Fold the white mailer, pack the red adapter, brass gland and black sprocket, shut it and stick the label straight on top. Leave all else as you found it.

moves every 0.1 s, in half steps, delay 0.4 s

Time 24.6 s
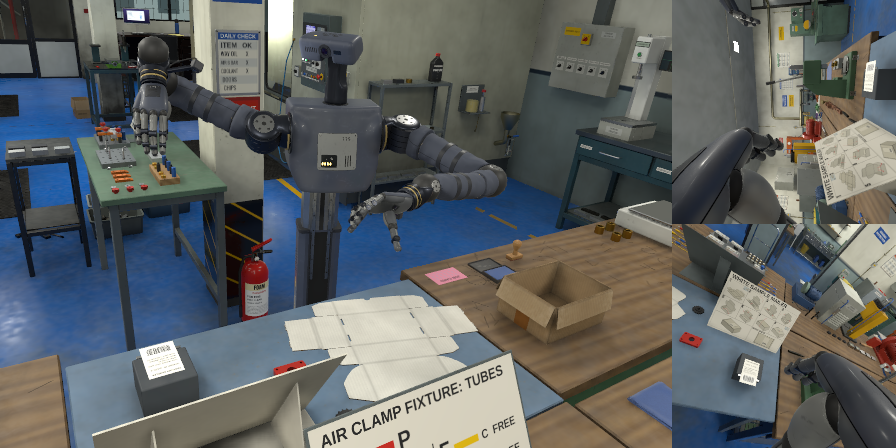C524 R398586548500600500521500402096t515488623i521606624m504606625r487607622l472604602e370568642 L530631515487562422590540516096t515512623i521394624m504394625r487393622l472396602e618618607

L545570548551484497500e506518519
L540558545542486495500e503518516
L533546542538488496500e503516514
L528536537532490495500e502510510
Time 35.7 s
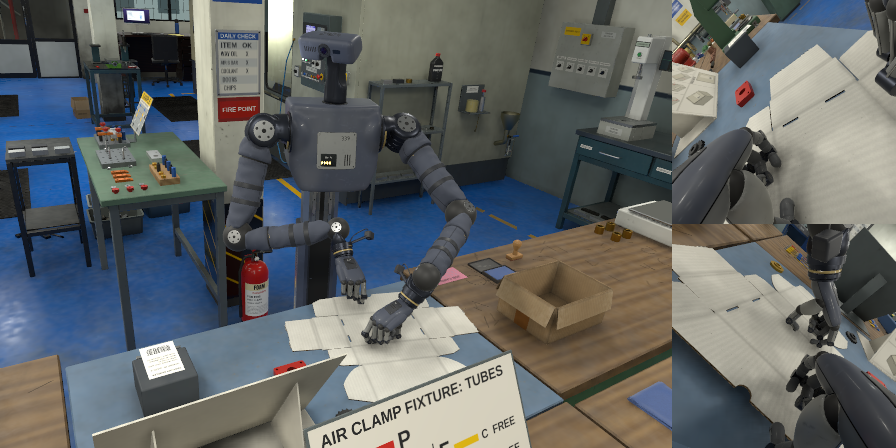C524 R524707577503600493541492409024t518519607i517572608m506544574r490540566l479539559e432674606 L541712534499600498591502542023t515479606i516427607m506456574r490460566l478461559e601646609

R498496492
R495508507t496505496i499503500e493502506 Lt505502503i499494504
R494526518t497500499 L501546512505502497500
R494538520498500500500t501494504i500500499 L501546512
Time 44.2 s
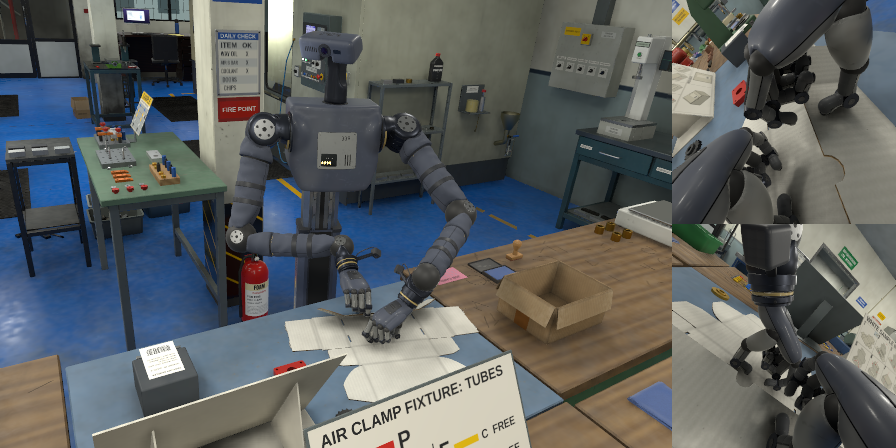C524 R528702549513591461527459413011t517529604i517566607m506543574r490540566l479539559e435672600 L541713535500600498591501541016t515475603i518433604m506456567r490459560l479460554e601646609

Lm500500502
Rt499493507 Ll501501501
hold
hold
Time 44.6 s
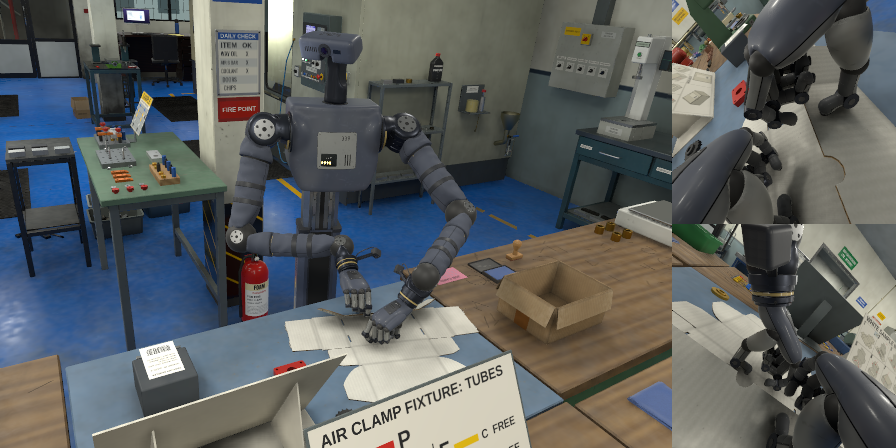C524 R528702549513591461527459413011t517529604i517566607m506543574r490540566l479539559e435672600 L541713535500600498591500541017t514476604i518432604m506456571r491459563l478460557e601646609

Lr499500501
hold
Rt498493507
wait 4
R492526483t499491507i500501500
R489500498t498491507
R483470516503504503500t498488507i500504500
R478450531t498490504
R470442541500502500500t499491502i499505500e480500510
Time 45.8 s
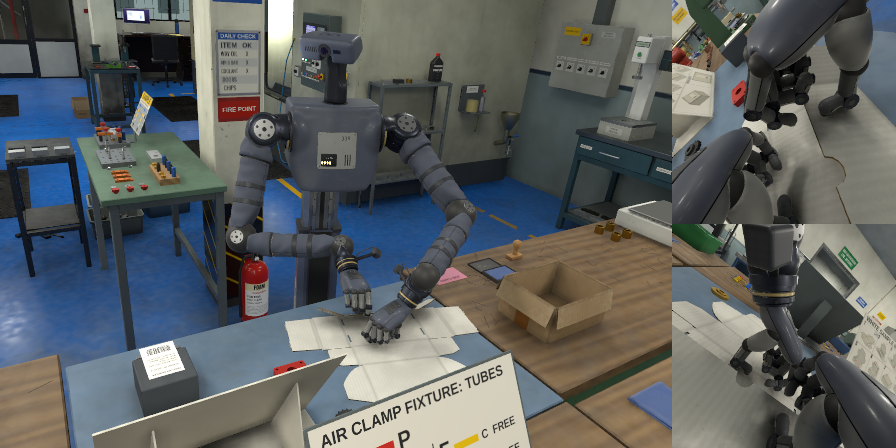C524 R528702549513591461527459413011t517528604i517566607m506543574r490540566l479539559e435672600 L541713535501600498591500541017t514476604i518432604m506456573r490459565l479461558e601646608

R453454549500504500500t499495500e463498516
R437470552498504500500t500500497i499505500 L501536504m500500501
R428490554t501504496 L501510504496504499500t501504502i499495503l500500501
R424510555498502498500t500503496i499505500 L502484508489508496500i499494503m500500501r500500501
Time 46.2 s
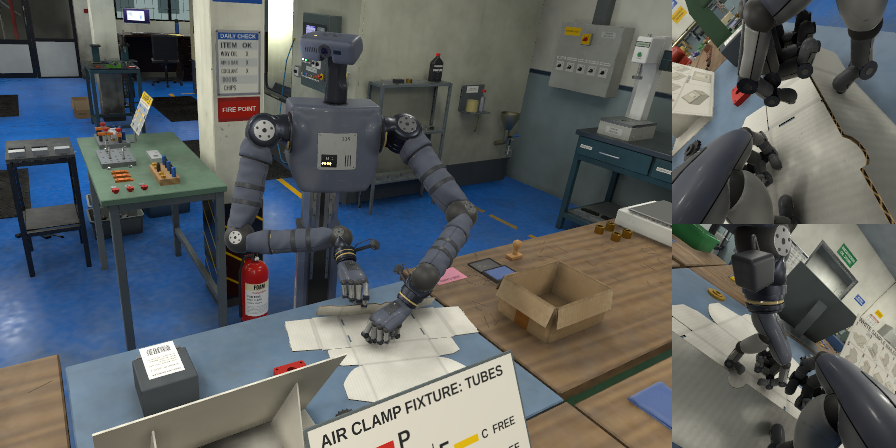C524 R524694554511591461525460412025t516517611i517570608m506543574r490540566l479539559e431673602 L540713535501600499591500541018t516476604i518431604m506456573r490459565l479461558e601646608

R426526544496502499500t500501498e419480540 L509476523485510497500t500505502i499494503m500500501
R433534533496502499500t500500499i500502500e426472528 L519476541483510496500t500502501i499498501
R459524519498502500500 L531488569483510496500
R487510507 L536494584485510495500i500501500
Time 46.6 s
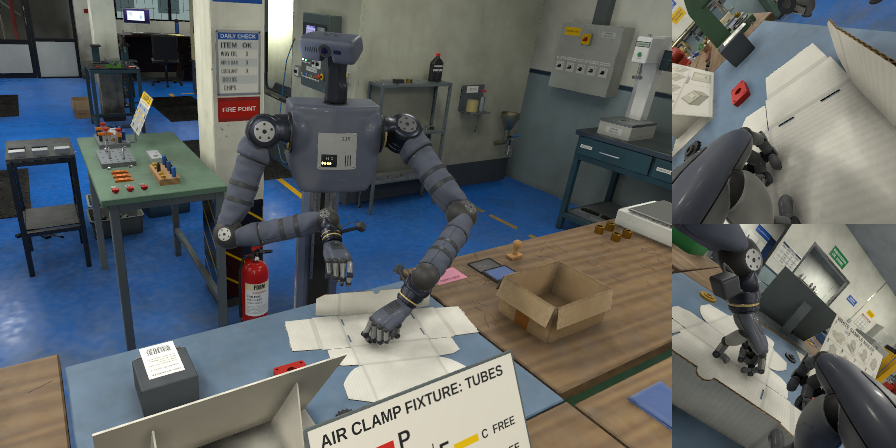C524 R510688566511591460523458412028t516516608i516575608m506543574r490540566l479539559e417672610 L541712535502600496592500539020t516478605i517429606m506456573r490459565l479461559e604646610

L534498593485510495500t500497499i500503499m500500499
L523496587487508497500t500499500i500501500m500500501
L510498555491506498500t500497499i500503499m500500499
L500500520t500500501i500499500m500500501
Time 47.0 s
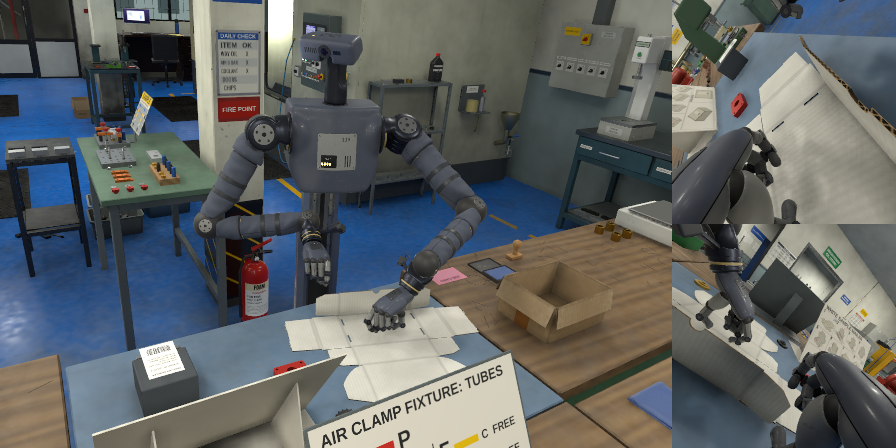C524 R499693572511590457522456413029t516517607i516577608m506543574r490540566l479539559e407668614 L545708546505598483595501532025t516481607i516426608m506457574r490459566l479461559e615643623

hold
R500502498 Lt500501500
L502502498
hold
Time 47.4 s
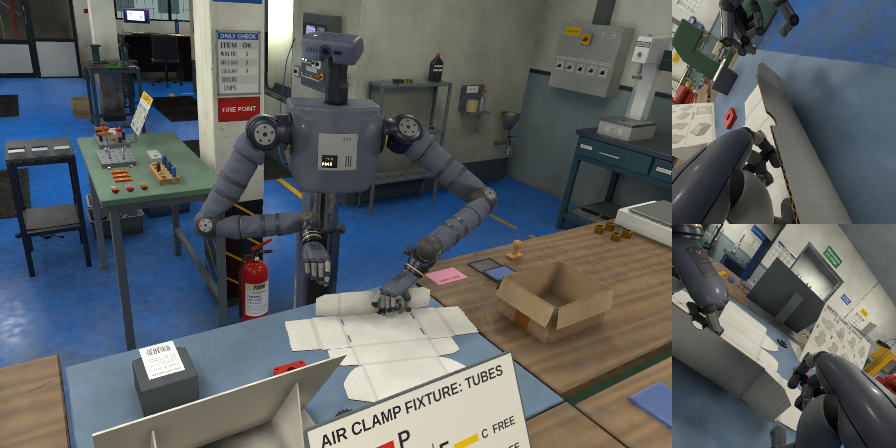C524 R499694572510590457522456413029t516517607i516577608m506543574r490540566l479539559e407668614 L550707560506596474596501527022t516479606i517428607m506457574r490459566l479461559e622641633

L500510500
L498528500
R500522498 L498540500e491510496
R500560498 L500538500
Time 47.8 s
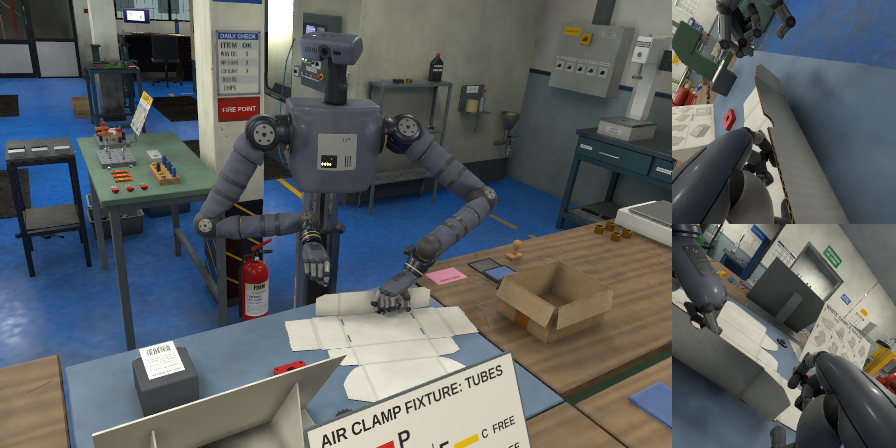C524 R499694572510590457522456413029t516517607i516577608m506543574r490540566l479539559e407668614 L550707560506597475596501527023t516480606i517427607m506457575r490459566l479461559e622641633

R497564486502500500500 L502526500
R497534466506500501500 L504526501
R506506441513500503500e512496461 Lt501500501i500501501m500500499
R522494430524500507500e531498442 Lt500497500i500503500m500500497r500500498l500499499
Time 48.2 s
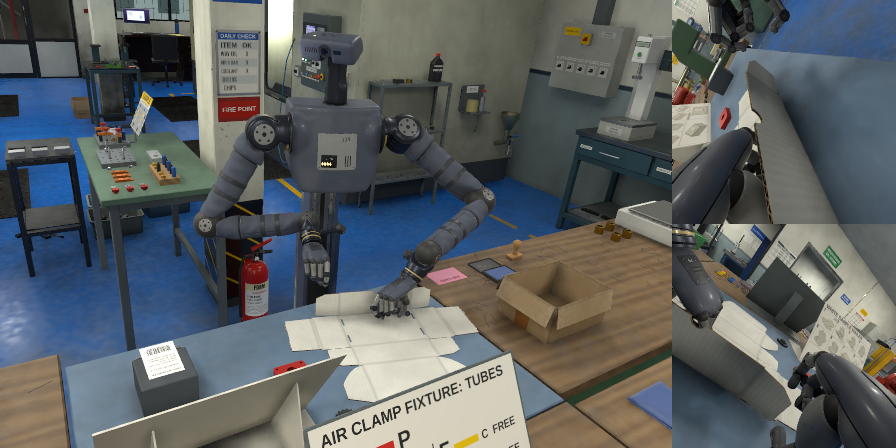C524 R499697572510590457522456413029t516517607i516577608m506543574r490540566l479539559e407668615 L549712560506597474596501527023t516480606i517427606m506457575r490459566l479461559e621642633

R544488439532500507500e555504439 Lt501494500i501506500r500500497l501500497
R563486458534500507500e578512443 Lm500500497
R569488479530500508500t500502500i500499500e584514453 Lt501496500i500504501m500500497r500500497l501499497
R562492495526500507500t500504499i500496499m500500499r500500499l500500499 Lt501498501i500500502m500500497r500500497l501499497
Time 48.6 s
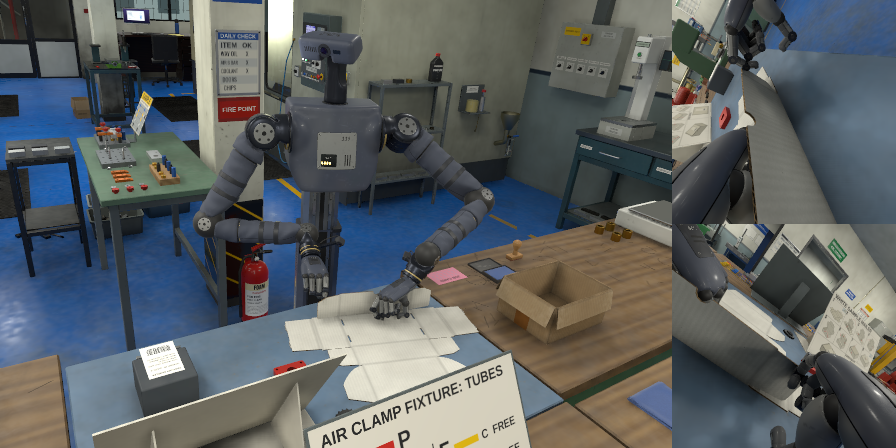C524 R499703564509593463522462410029t516517607i516577607m506543574r490540566l479539559e410667608 L549712560506596474596501528023t516479605i517427606m506456574r490459566l479461559e621643632

R548496504517500504500t501507498i501493498m500500497r500500497l500500497 Lt501499501i499498502m500500497
R530498508t501511498i502489497 L503524503t501501502m500500497r500499498l500499498
R520500508502498502500i501492498m500500497r500500497l501501497 Li499497502
R517502504t501508498i501494498m500500497r500500497l501501498 Lt501502502m500500501r500499501l500500501
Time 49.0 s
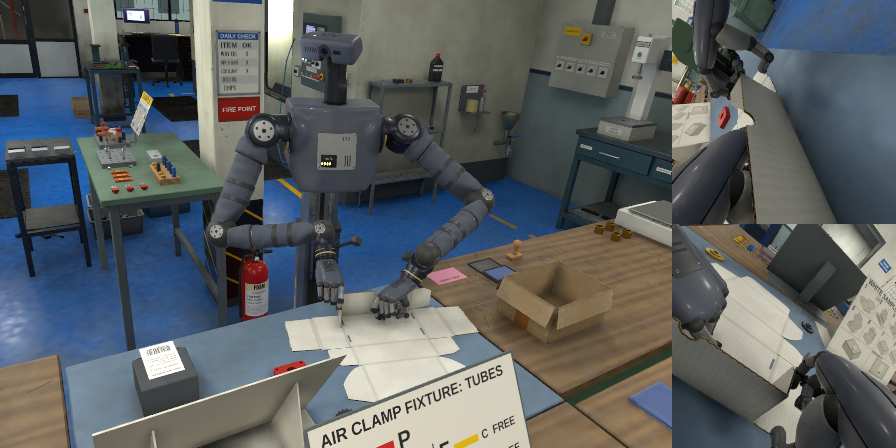C524 R512701558504599486524485404028t516517607i516576607m506543574r490540566l479539559e426670599 L549712560506596474596501527018t516477604i517431605m506456570r490460562l479460556e621643632

R515502503t501504499i500499500m500500497l501501498 Li499496503r500500502l500501502
R515502503t501505499i500499500m500500497r500500497l500500498 Lt501503503m500500503r500501503l500501503
R513502503t501502499i500501501m500500497l500500498 Lm500500503
R509504504t501503499i500499500m500500497r500501497l500500498 Lr500500502l501500502
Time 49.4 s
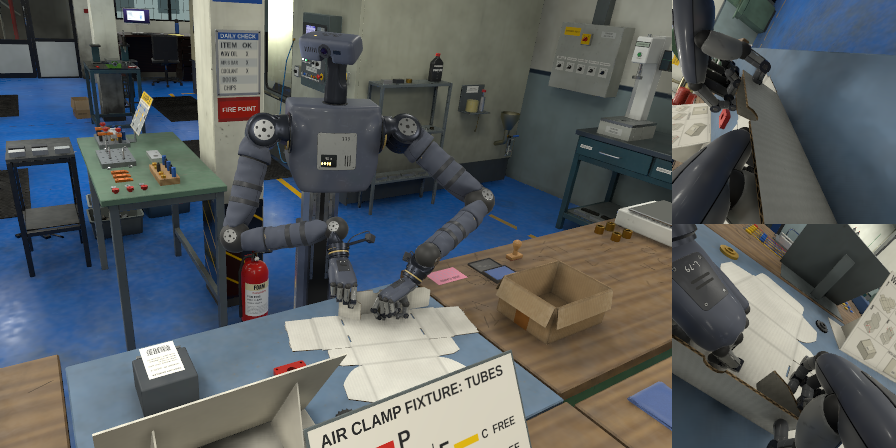C524 R518700560502600492524492403014t516526605i518565604m506544571r490540562l479540556e432671598 L549712560506596474596501527017t515476604i517431604m506456567r490459560l479459554e621643632

R507504505t501501500i500501501m500500497r500501497l500501498 Lm500500502
R507502505t501502500i500499500m500500497l500501498
R508502507t501500500i500501500m500500497r500501498l500501498 Lm500500501r500500501l500500501
R506502509t500501499i500499499m500500497r500501499 Lm500500501
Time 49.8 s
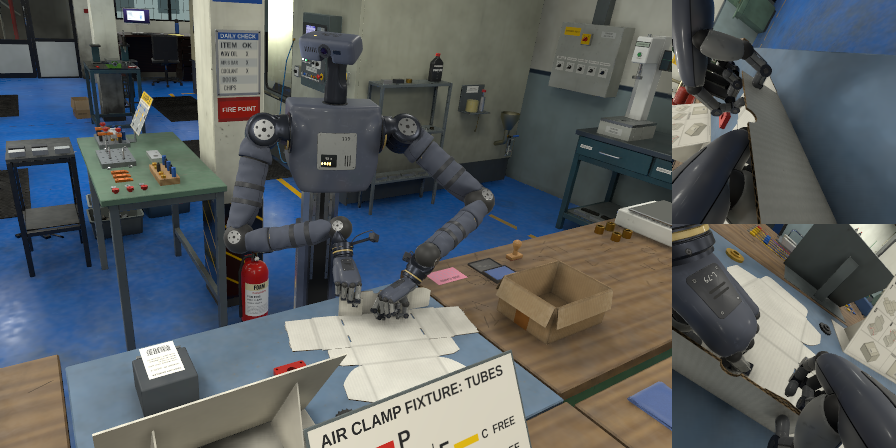C524 R520700561502600492525491403012t516528605i518565605m506545568r490540559l479540554e434672599 L549712560506596474596501527017t515476604i517431605m506457570r490460563l478460557e621643632

R504502507t500501499i500499499r500501499
Rt501510497i501491498r499502499
R501502496498498498500t501507499i501493500m500500499
R501500494493492497500t501508498i501493499
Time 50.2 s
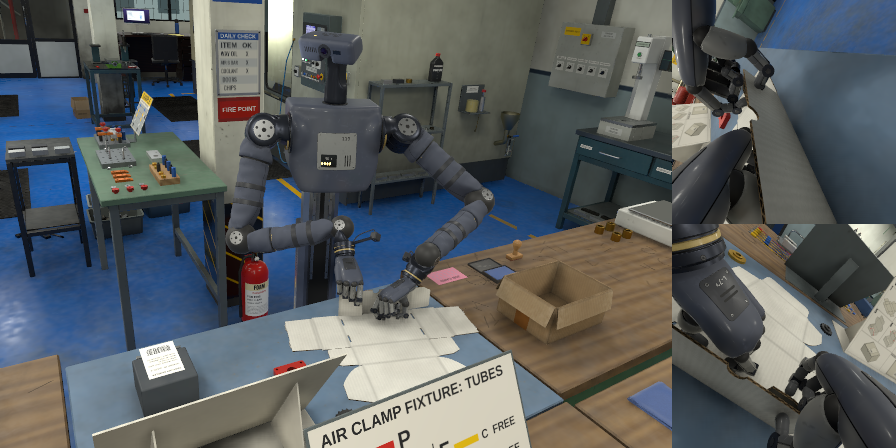C524 R521700563502600491524491403011t517529605i518565605m506545564r490541556l478542551e436672600 L549712560506596474596501527017t515476604i517432605m506457572r490459564l479460558e621643632

R498496492491486498500i500497500
R498494488491484496500t501505499i501497500m500500501
R491480488489486496500t500502499i500499500e466484485
R483460487489486496500t499499500i500500499m500501500
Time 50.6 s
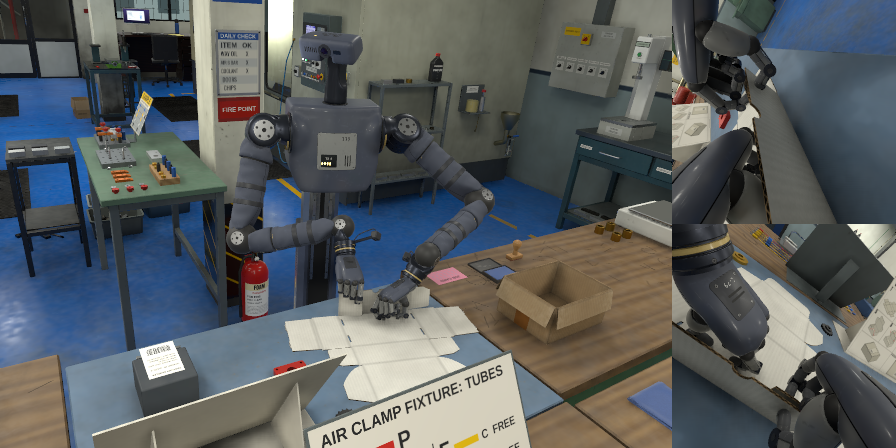C524 R522700564503599490526489404003t517534604i519558604m506545562r490543555l478542551e434672600 L549712560506596474596501527017t515476604i517431605m506457573r490459564l479460558e621643632

R481450486491484496500t499499501m500500499
R483456485491480498500t499498501i500502500
R491470486492476502500t499497502i499504501m500499503r500499502l500499501 L504516501500492502500i499495503m500500501r500501501
R503488483495470507500t500495500i499506502m500499506r501496504l501497503 L504504499497478507500t501504502l500501501
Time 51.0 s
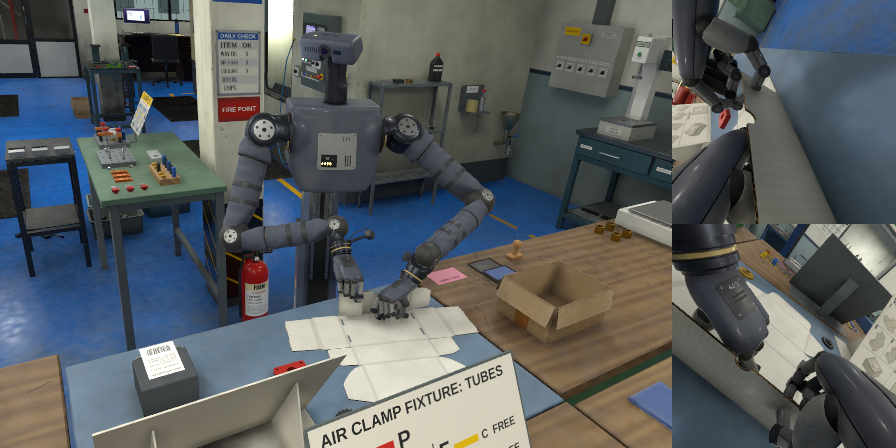C524 R521697563507598482536481409001t519536605i519558605m506545562r489543555l478542551e427669597 L549712560506596474596501527017t515476604i517431605m506457573r490459564l479460558e621643632

R514500481498466509500t500494501i499507502r500499505l501498505 L505488497494468511500t501505503i499494503m500500501r500500501
R520502477498466509500t500495501i499505502m500500506r500499503 L505476497493464514500t501505502m500500501r500500501
R520502479496466509500t500496500i499504501m500500506r500500506l500500502e495466458 L504460499492464512500i500498500
R521500481496464509500t500498500m500500506l500501503 L505452503492466512500
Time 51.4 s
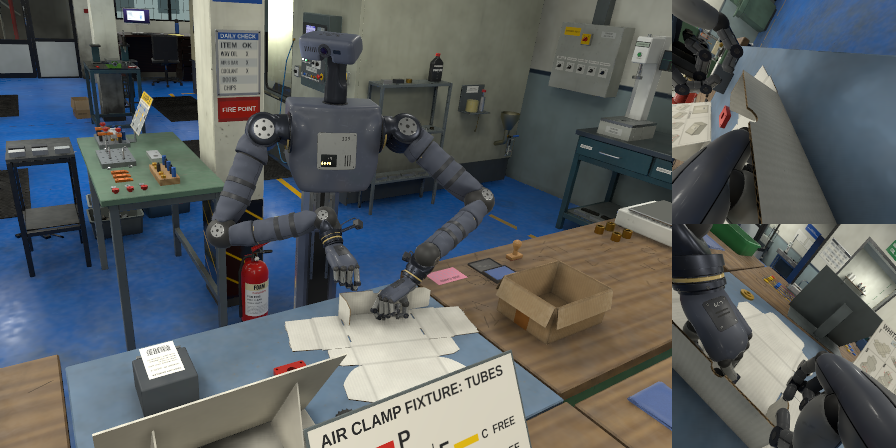C524 R517688560510597478550476417005t517533606i518560605m506545563r490543556l478541551e420664592 L549712560506596474595502532018t515476604i517430605m506457573r490460565l479460558e621644634

R521502481496464509500t500498500i500502501m500499504r500499505 L509448504492466512500i500499500
R519504484498464509500r500500502l500500503 L513446505492466512500
R519504492498464509500t500498500i500502500 L516446507492466510500
R516504499496466509500 L518452508494466509500i500499500
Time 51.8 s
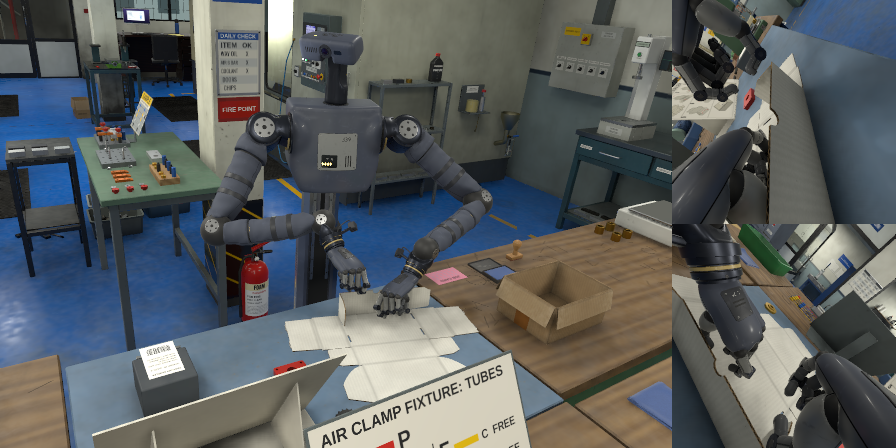C524 R522689555509597477572478434014t517527606i517567607m506544571r490540563l478539556e419657583 L550706559505596471583512555026t516482607i516425608m506457574r490460566l478461559e621647644

R515506503496466509500t499498500i499502500l501500501 L521462512494466511500
R515508505498464509500 L521474514492464512500
R516510509498464509500t500498500i500502500 L523484522492464510500t500501500
R514514509496466509500t500499500 L525490531494466509500
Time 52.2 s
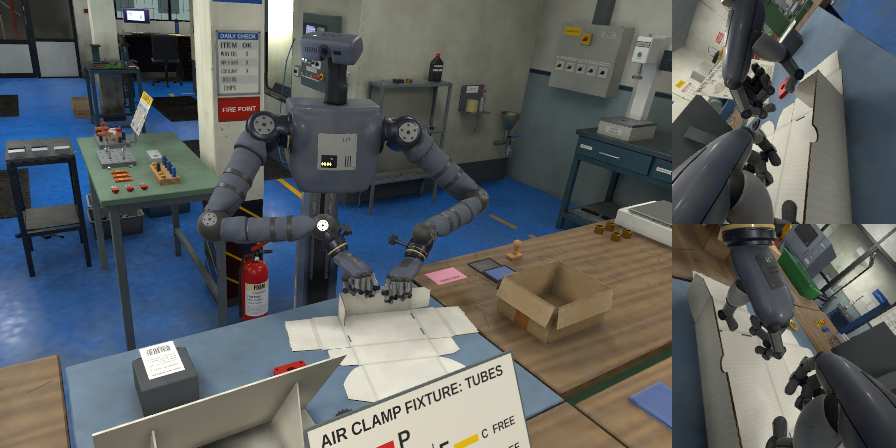C524 R526689552508597477588483456016t517525606i517569608m506543574r490540566l478539559e420650576 L553694560504594467565523573026t516482607i516425608m506457574r490460566l478461559e621649653

R514518509496464509500t500498500i500502500 L527492539494466511500
R512520508498464509500 L528494547494466511500
R509524506498466509500t500498500i500502500e519468473 L529494551492466510500
R509530506496466509500 L529496551492466510500
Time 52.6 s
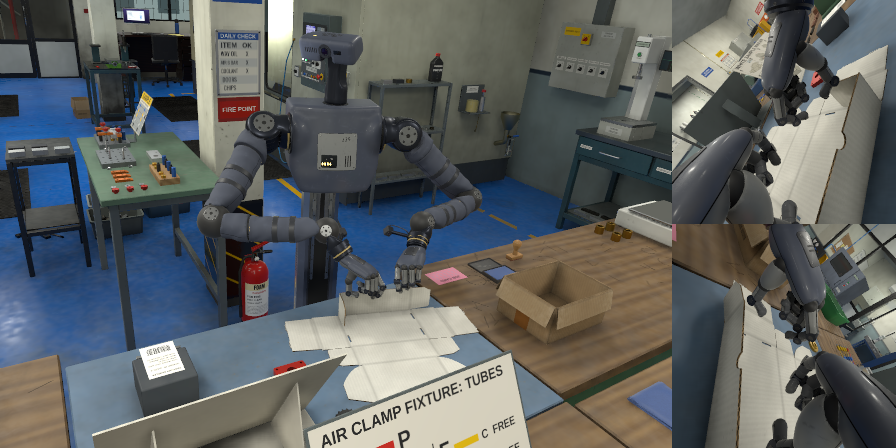C524 R529691554507597476598489482019t517523606i517571608m506543574r490540566l479540560e423644571 L558688564505593464541531586027t516482607i516424608m506457574r490460566l478461559e618653666

R505542503497470507500 L529498549494466511500t500501500i500499500
R502564502499482504500 L528500543494464511500
R500560500498492502500 L522516546494464509500
R498532502 L515544560494466509500
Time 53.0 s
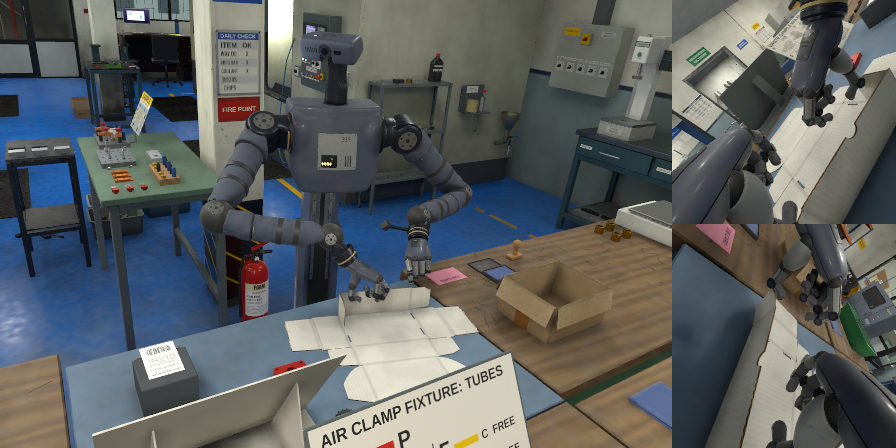C524 R532696555506597475600496508022t517521606i517573608m506543574r490540566l479540560e427638565 L565686574507592460515538591027t516483607i516424608m506457574r490460566l478461559e612654684

L508550556495474507500
R498498500500500500500 L502528530
hold
R502502498
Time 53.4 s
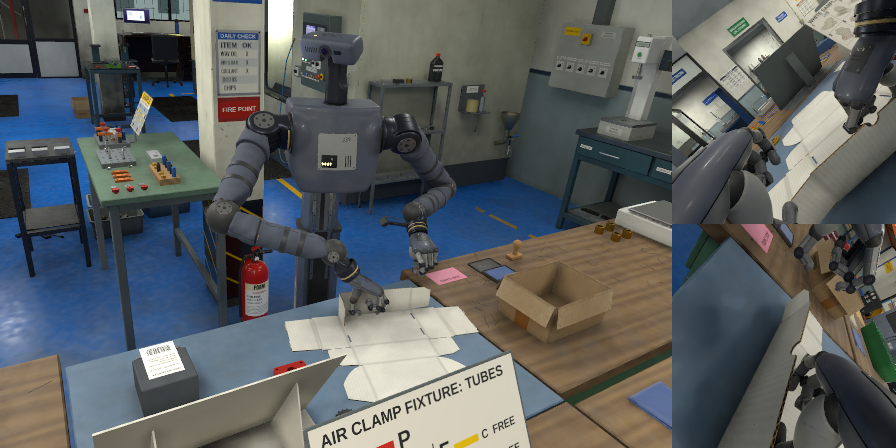C524 R532708555506597475598499521023t517520606i517574608m506543574r490540566l479540560e430640566 L571690586510590458484543589029t516483607i516423608m506457574r490460566l478461559e596655702

L500500498500498502500
L498500500
L498500502500500500500
hold
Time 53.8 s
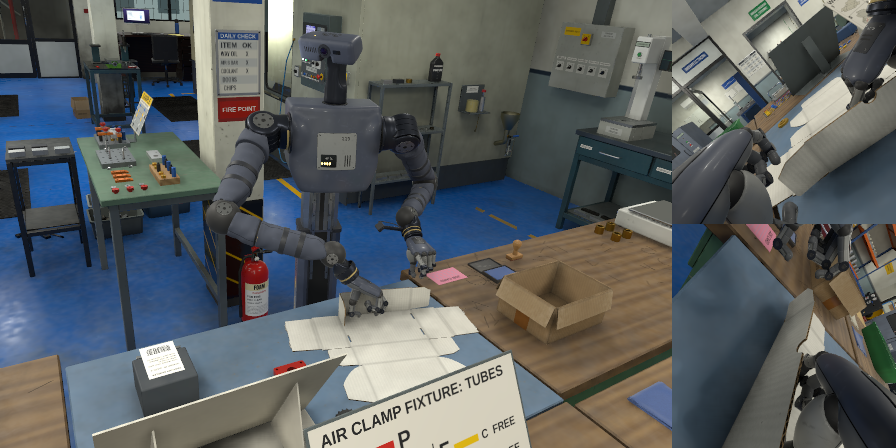C524 R532708556506596474598499521023t517520606i517574608m506543574r490540566l479540560e430640566 L572694590511590457479544587029t516483607i516423608m506457574r490460566l478461559e590655708

R502502500
R502516500
R502530502 L500506500
R500534502 L500538500e488506501
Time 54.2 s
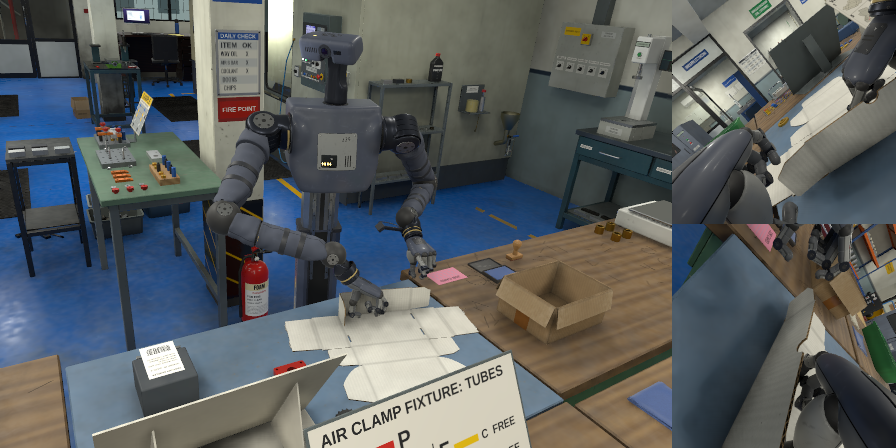C524 R532708556506596474598499521023t517520606i517574608m506543574r490540566l479540560e430640566 L572694591511590458478544587029t516483607i516423608m506457574r490460566l478461559e590655708

R500530502 L503566495e479514496
R496528501i499501501 L513550477504500501500
Rt500500501 L523518456509500502500
R498526500i500500502 L521496434519500504500
